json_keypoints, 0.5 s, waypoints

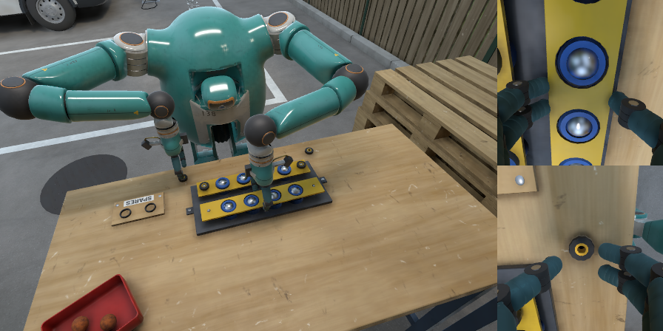R 281 -171 901, 0 -1 -100, -100 1 0, 33, tips 0 -26 146, 12 25 147, -12 25 147. L 460 49 900, -1 1 -100, 100 0 -1, 52, tips 0 34 145, 12 -34 146, -12 -34 146. Base. Camera 924 -73 1493, -70 14 -70, 24 97 -5
{"right": {"points": [280.9, -169.5, 1020.9, 307.8, -170.8, 901.0, 254.4, -170.4, 900.9], "thumb": [0.0, -25.7, 145.7], "index": [11.5, 24.9, 146.7], "middle": [-11.5, 24.7, 146.8]}, "left": {"points": [461.4, 48.5, 1019.7, 496.3, 49.6, 899.4, 424.6, 49.3, 899.9], "thumb": [0.0, 34.5, 145.1], "index": [11.5, -34.3, 145.9], "middle": [-11.5, -34.3, 146.0]}, "base": [0.0, 0.0, 0.000]}

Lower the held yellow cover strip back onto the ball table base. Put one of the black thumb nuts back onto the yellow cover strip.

{"right": {"points": [280.8, -169.5, 1020.9, 307.8, -170.8, 901.0, 254.3, -170.4, 900.9], "thumb": [0.0, -25.7, 145.6], "index": [11.5, 25.1, 147.1], "middle": [-11.5, 24.6, 146.8]}, "left": {"points": [461.4, 48.4, 1010.1, 496.7, 49.5, 889.8, 424.1, 49.2, 890.4], "thumb": [0.0, 36.3, 145.2], "index": [11.5, -35.9, 145.9], "middle": [-11.5, -35.9, 146.0]}, "base": [0.1, 0.0, 0.000]}
